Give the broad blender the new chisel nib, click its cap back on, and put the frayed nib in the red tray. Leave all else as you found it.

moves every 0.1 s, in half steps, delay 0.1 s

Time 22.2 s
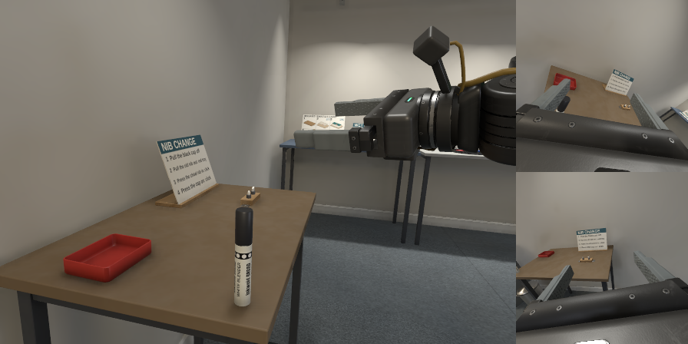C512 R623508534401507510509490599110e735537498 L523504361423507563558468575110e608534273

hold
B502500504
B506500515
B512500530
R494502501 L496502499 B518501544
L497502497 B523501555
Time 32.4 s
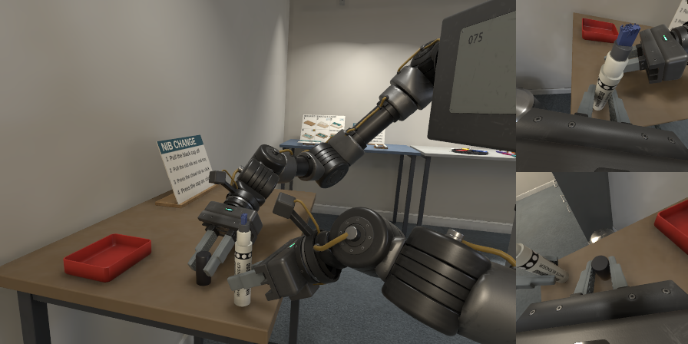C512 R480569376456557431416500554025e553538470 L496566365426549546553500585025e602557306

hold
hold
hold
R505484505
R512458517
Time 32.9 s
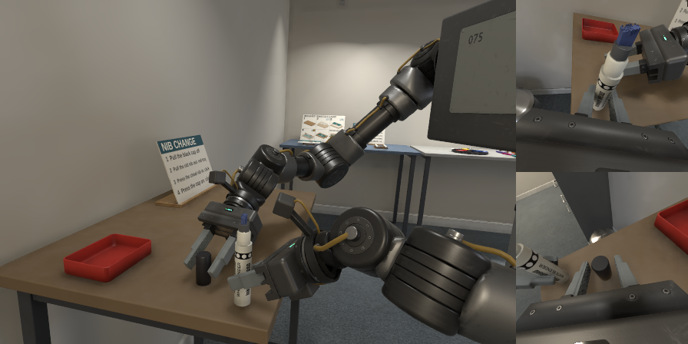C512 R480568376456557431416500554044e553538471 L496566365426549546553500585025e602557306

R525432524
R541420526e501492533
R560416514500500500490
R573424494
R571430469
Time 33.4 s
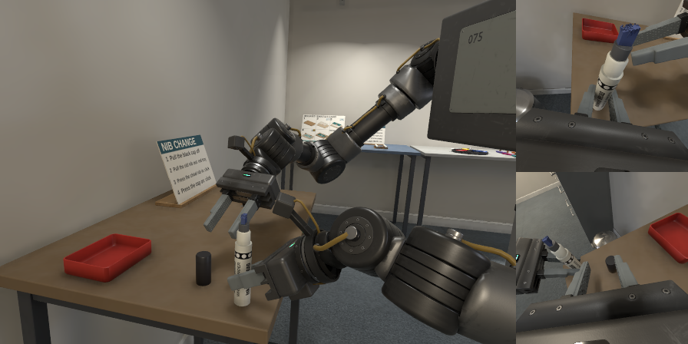C512 R491549380455557431416500554042e552536477 L496566365426549546553500585025e602556306

R554432443498498500500
R532442432
R515462436
R504490449500500500500
R495516462
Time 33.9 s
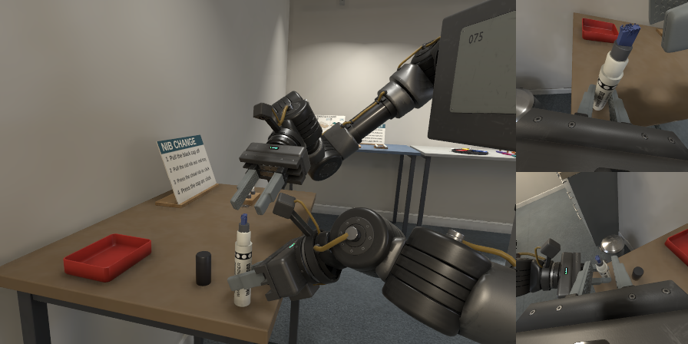C512 R499538366456556430416500554034e547532466 L496566365426549546553500585025e602556306

R489526475
R491522486e513516487
R496512493e510512492
hold
hold
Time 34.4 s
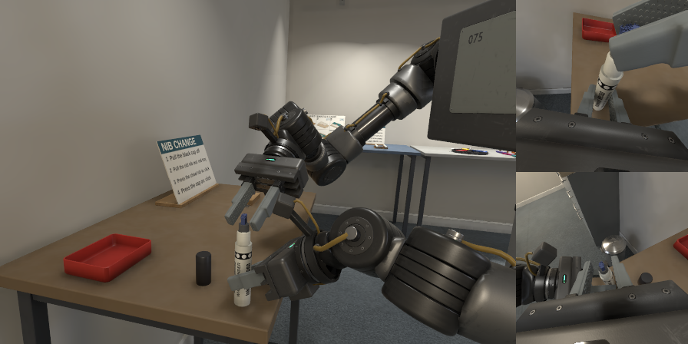C512 R497543362456556430416500554034e549534463 L496566365426549546553500585025e602556306

R500498500
R500498500500500502466
hold
R500500500500500500500
hold
hold
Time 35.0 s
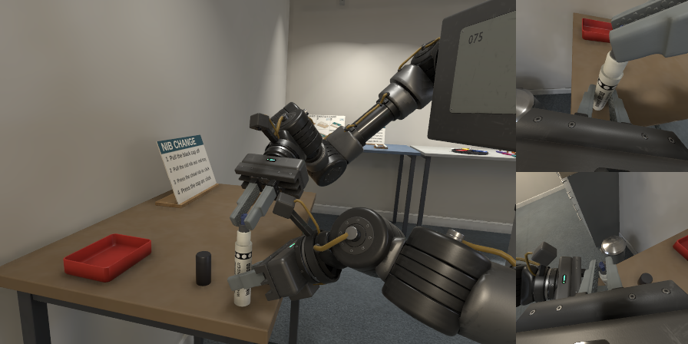C512 R497542362456556430416500554014e549534463 L496566365426550546553500585025e602556306

hold
R500492500
R500478500
R498462501
R495454503
R484464509500504500500
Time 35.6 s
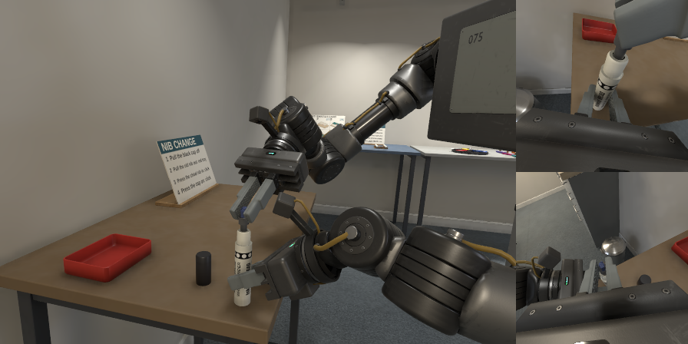C512 R497537362455556430416500554014e545531462 L496566365426549546553500585025e602556306

R468486515500510500500
R441512525500518500500
R416528536500524500500
R399538546500528500500
R394542549500530500500e504504509
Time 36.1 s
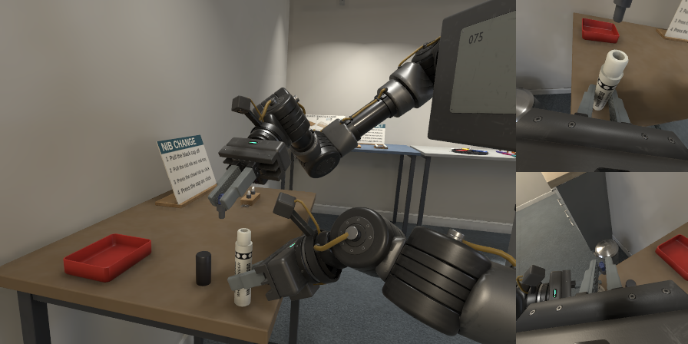C512 R483538368447556436423501564014e544529464 L496566365426549546553500585025e602556306

R394542549500532502500e501502502
R394542549500532502500e494494499
R394540549501532502500e489486493
R394540549501530502500e485482484
R394540549500530502500
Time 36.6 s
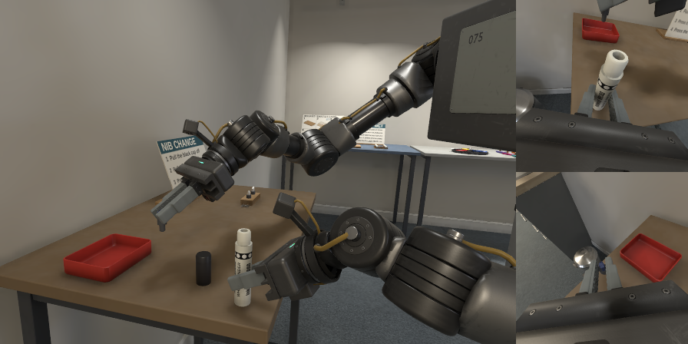C512 R456548380432556453443500582014e542526463 L496566365426549546553500585025e602556306

R396542550500530500500
R408534544500528500500
R428528537502524500500
R451520526501516502500
R472510514500510502500
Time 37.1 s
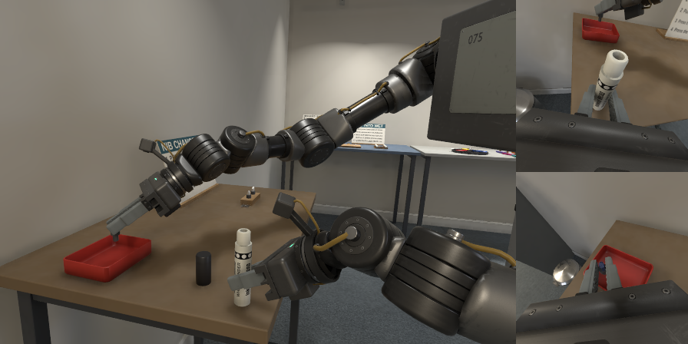C512 R434557390424556469462500593014e537519454 L496566365426550546553500585025e602556306

R486504509
R493502503500502500500
hold
hold
hold
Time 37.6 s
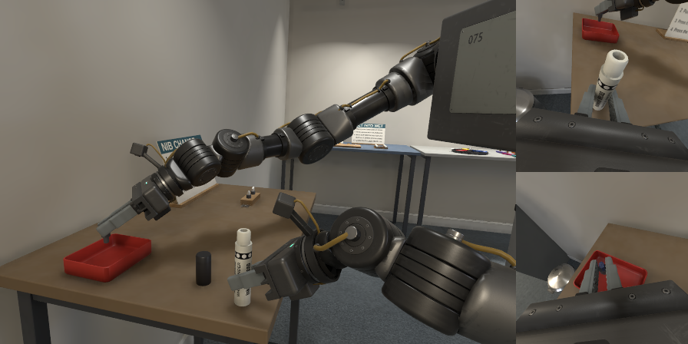C512 R431558392422556471465500594014e537518452 L496566365426549546553500585025e602556306

R503520503
R504540507
R506548508
R505536505
R503524503
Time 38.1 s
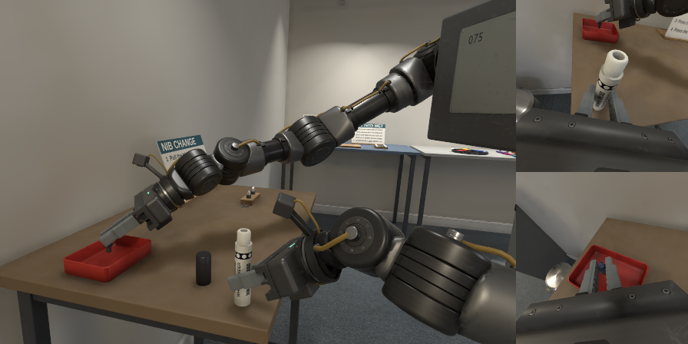C512 R432565393422556471465500594014e538520451 L496566365426550546553500585025e602556306

R501514502500500500518
hold
hold
hold
R502496500
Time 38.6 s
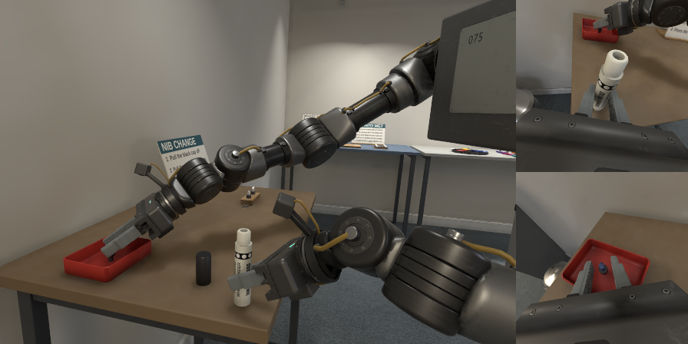C512 R432568393422556471465500594032e538520450 L496566365426549546553500585025e602556306

R508474502
R514450509
R525442524e509518558
R534454541500498500500e517526568
R547472564e528536584
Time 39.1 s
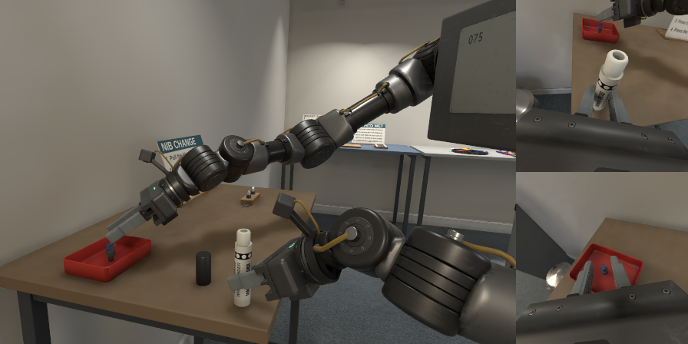C512 R436559396422556471465500594032e540524461 L496566365426549546553500585025e602556306

R557486583500496498500
R565496593500496498500
R564496595500496500500
R566496596500496500500
R564496595500494498500
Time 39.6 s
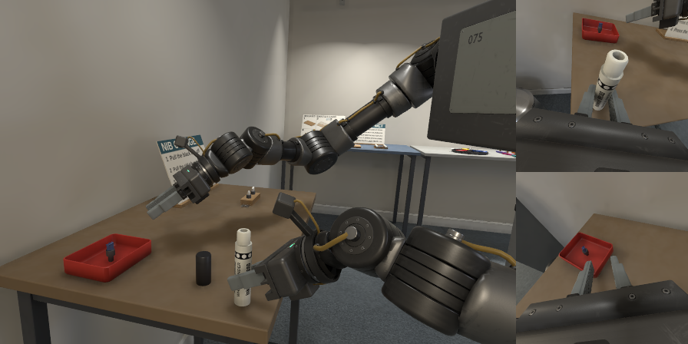C512 R450556417423556469463500593032e551531487 L496566365427549546553500585025e602556306

R564496595e557508591
R564496595500496498500e559504590
R564498595500496498500
R564498595500494498500
R564496597
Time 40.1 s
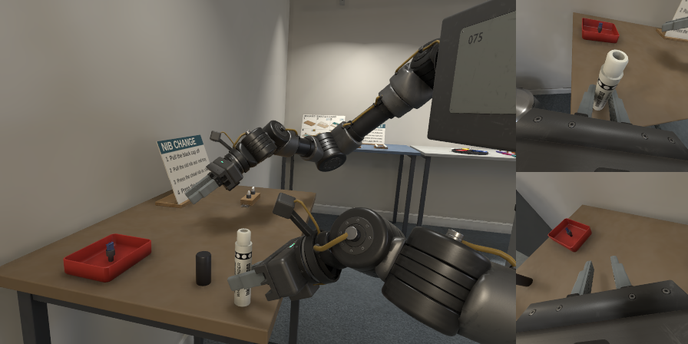C512 R466555441425557467459500591032e566531510 L496566365426549546553500585025e602557306

R564496597500496500500
R562498597500494500500
R561502598500494498505
R557502598499494498500
R555504599
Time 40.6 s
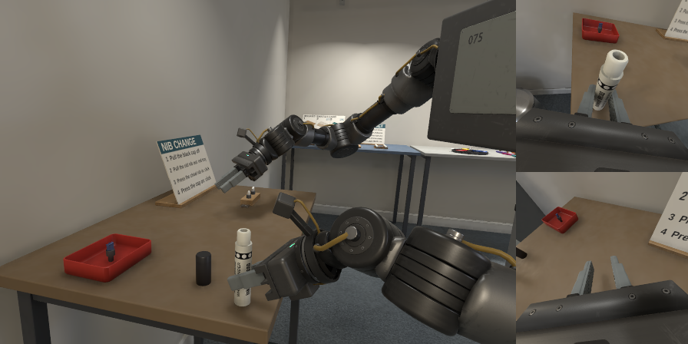C512 R482554465427558464455500589037e584521532 L496566365426549546553500585025e602557306

R550508602500496498500
R548510604
R543512605500496500500e566434550
R541514606500496500500e560434543
R534516600500496500500
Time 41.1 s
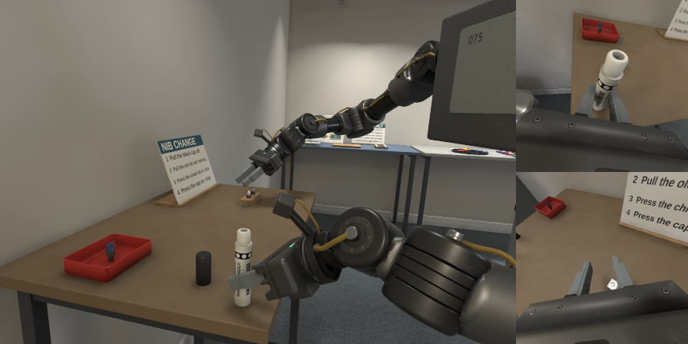C512 R494556491429558461452500588037e601504547 L496566365426549546553500585025e602556306

R528516591
R521512569500498500500
R513508548
R508506529
R505504515
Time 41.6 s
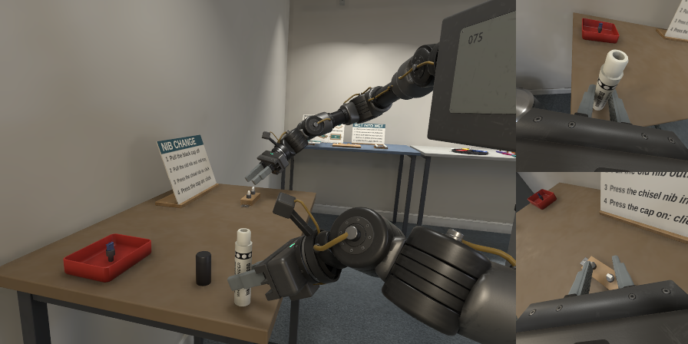C512 R500559510430558460450500587037e606495551 L496566365426549546553500585025e602556306

R503504507
R501500504
hold
hold
R500500500
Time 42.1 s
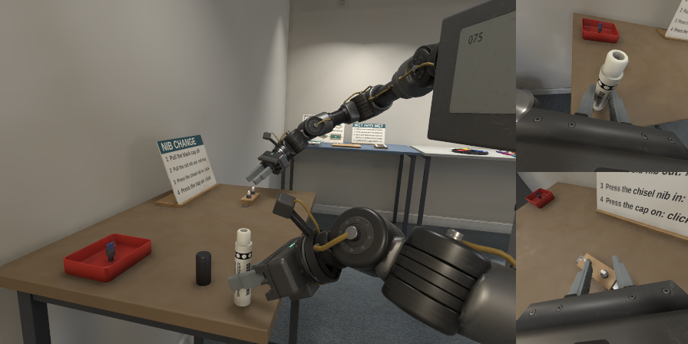C512 R500560511430558460451500587037e606494551 L496566365426549546553500585025e602557306

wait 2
R500518498502498500500
R499534496
R499538494
R499530496
R500520498
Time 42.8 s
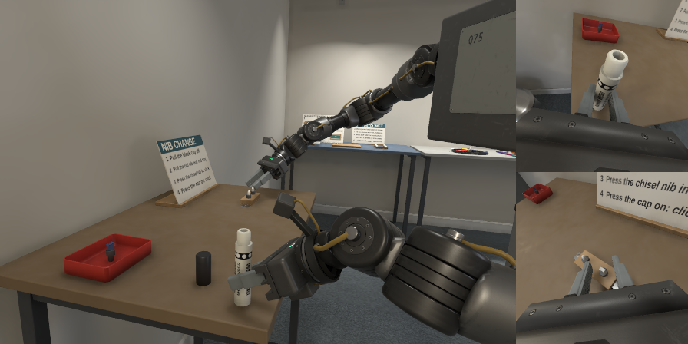C512 R500566511430559459450500586037e606500549 L496566365426550546553500585025e602557306

R500512498
hold
hold
hold
R500500500500500498463
hold
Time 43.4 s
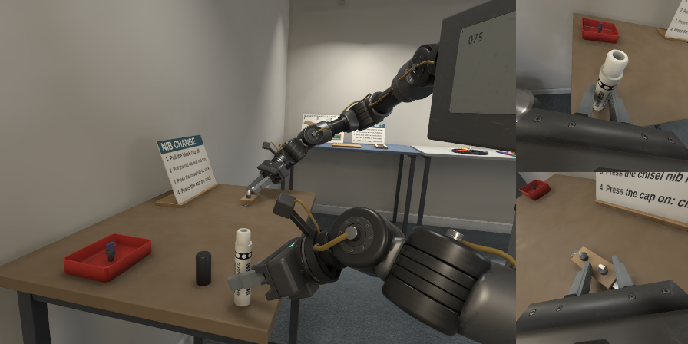C512 R500568510430559460450500586037e606502549 L496566365426549546553500585025e602557306

R500498500500500500500
hold
hold
R500500500
R500486500
R500458498
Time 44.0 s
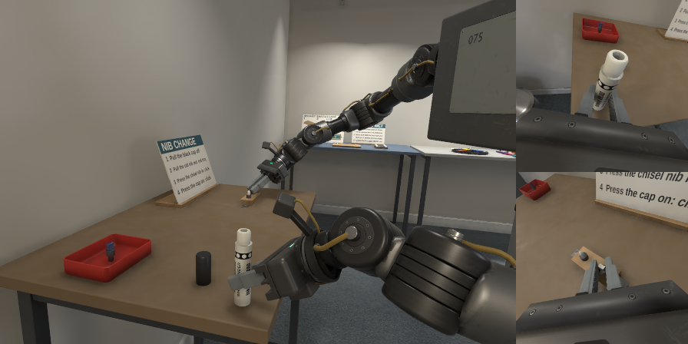C512 R500568510430559460450500586014e606501549 L496566365426549546553500585025e602557306

R505440487
R516438467500496500500
R529448439500494500500
R538454414500490500500
R546462398500490500500
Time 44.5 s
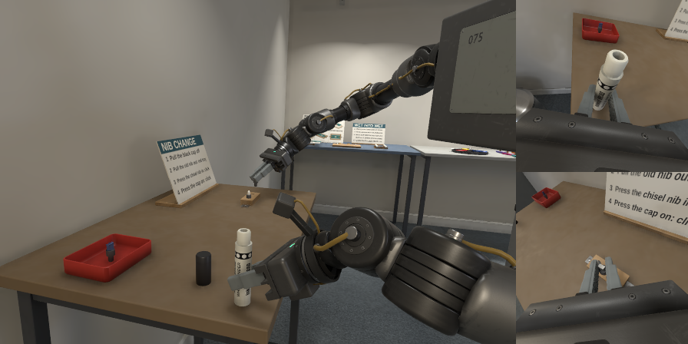C512 R504555502431559458448499585014e606488553 L496566365426549546553500585025e602557306

R546462392498488500500
R540466388498488500500
R531466386498490500500
R521470384500490500500
R509472381500488500500
